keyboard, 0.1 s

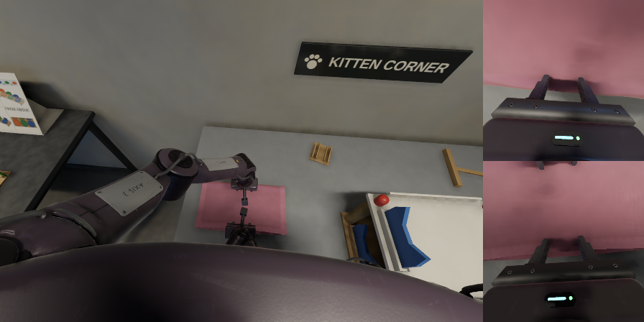R 0 857 205, 4 88 47, 100 0 -8, 58. L 14 859 372, 2 99 17, -100 0 8, 57. Base. Camera 879, 0 85 52, 100 0 0

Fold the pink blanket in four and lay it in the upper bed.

R> x3
